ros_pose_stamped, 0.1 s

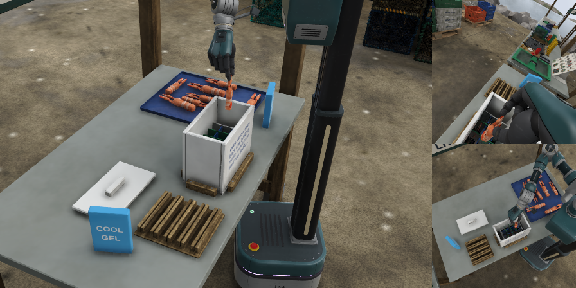R 280 165 374, -22 6 -97, 27 96 0, 10, tips 15 29 125, 15 64 126, 7 43 69, -10 41 61, -22 40 55. Base. Camera 316 1521 1063, 0 -81 -58, -100 -3 4
pose: {position: {x: 0.2797, y: 0.1655, z: 0.3740}, orientation: {x: -0.136, y: -0.984, z: -0.016, w: 0.114}}
gripper: {position: 0.0099}
thumb: {thumb_x: 0.0153, thumb_y: 0.0286, thumb_z: 0.1249}
index: {index_x: 0.0155, index_y: 0.0638, index_z: 0.1259}
middle: {middle_x: 0.0066, middle_y: 0.0433, middle_z: 0.0693}
ring: {ring_x: -0.0097, ring_y: 0.0412, ring_z: 0.0613}
little: {little_x: -0.0216, little_y: 0.0397, little_z: 0.0552}
base: {forward: 0.0000, left: 0.0000, turn_left: 0.000}

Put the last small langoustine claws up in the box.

pose: {position: {x: 0.2814, y: 0.2177, z: 0.3679}, orientation: {x: -0.178, y: -0.977, z: -0.024, w: 0.111}}
gripper: {position: 0.0000}
thumb: {thumb_x: 0.0158, thumb_y: 0.0329, thumb_z: 0.1241}
index: {index_x: 0.0159, index_y: 0.0595, index_z: 0.1249}
middle: {middle_x: 0.0065, middle_y: 0.0433, middle_z: 0.0692}
ring: {ring_x: -0.0097, ring_y: 0.0413, ring_z: 0.0612}
little: {little_x: -0.0213, little_y: 0.0397, little_z: 0.0550}
base: {forward: -0.0001, left: 0.0000, turn_left: 0.000}
